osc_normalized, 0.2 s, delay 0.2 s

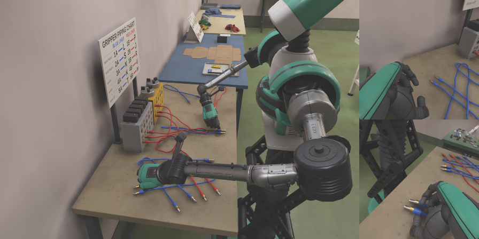R 244 -270 22, -43 3 -90, -13 99 9, 12, tips 17 28 107, 18 67 108, 6 43 74, -10 40 66, -21 39 60. L 433 322 180, -1 -50 -87, -100 3 -1, 13, tips 18 -27 106, 17 -67 108, 6 -43 74, -10 -40 66, -22 -39 59. Base. Camera 237 953 818, 15 -84 -53, -98 -18 0

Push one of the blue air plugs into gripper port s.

[0.002, -0.017, -0.047, 0.016, 0.022, -0.002, 0.74, 0.000, 0.000, 0.000, 0.000, 0.000, 0.000, 0.000, 0.000, 0.000, 0.000, 0.000, 0.000, 0.000, 0.000, 0.000, 0.000, 0.000, 0.000, 0.000, 0.000, 0.000, 0.72, 0.000, 0.000, 0.000, 0.000, 0.000, 0.000, 0.000, 0.000, 0.000, 0.000, 0.000, 0.000, 0.000, 0.000, 0.000, 0.000, 0.000, 0.000]
